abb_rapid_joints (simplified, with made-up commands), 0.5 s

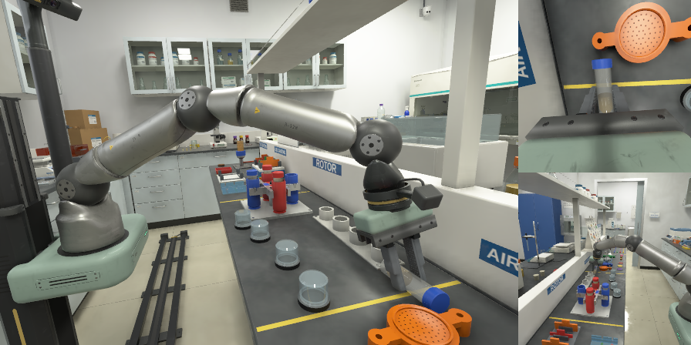R joints 22 59 -28 54 22 57 47, 648 -428 22, 16 -21 -97, -99 0 -16, 28. Torso joints 446. Camera 342 -735 283, 22 96 -20, 97 -23 -5
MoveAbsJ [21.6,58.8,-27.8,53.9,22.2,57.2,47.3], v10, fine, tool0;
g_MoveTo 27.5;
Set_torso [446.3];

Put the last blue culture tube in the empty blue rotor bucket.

MoveAbsJ [21.0,55.9,-28.4,54.0,21.4,60.0,47.7], v80, fine, tool0;
g_MoveTo 19.2;
